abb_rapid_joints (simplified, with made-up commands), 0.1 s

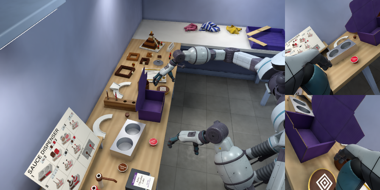R joints 76 63 -48 93 77 -58 -6, 784 -419 103, 1 0 -100, 89 46 1, 119, tips 21 -22 147, 30 137 150, 6 138 150. L joints 49 53 -6 134 51 -92 30, 603 300 227, 9 -1 -100, -98 17 -9, 119, tips 21 14 152, 30 -130 154, 6 -130 154. Torso joints 449. Base. Camera 685 1038 1234, 15 -74 -66, -98 -18 -1
T_ROB_R: MoveAbsJ [76.1,63.2,-48.4,92.6,76.9,-57.7,-6.4], v10, fine, tool0;
T_ROB_R: g_MoveTo 119.0;
T_ROB_R: Set_thumb [21.2,-22.5,147.1];
T_ROB_R: Set_index [29.6,137.1,149.6];
T_ROB_R: Set_middle [5.8,137.9,150.5];
T_ROB_L: MoveAbsJ [48.9,52.7,-5.9,134.2,51.1,-92.4,30.1], v10, fine, tool0;
T_ROB_L: g_MoveTo 119.0;
T_ROB_L: Set_thumb [21.4,13.5,151.9];
T_ROB_L: Set_index [29.9,-129.6,153.6];
T_ROB_L: Set_middle [5.8,-130.1,154.5];
Set_torso [449.3];
Set_base [0.0,0.0,0.0];

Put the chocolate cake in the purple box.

T_ROB_R: MoveAbsJ [73.6,62.4,-48.8,91.5,75.7,-54.8,-7.0], v200, fine, tool0;
T_ROB_R: Set_thumb [21.2,-24.5,146.1];
T_ROB_R: Set_index [29.6,136.1,149.6];
T_ROB_R: Set_middle [5.8,136.9,150.5];
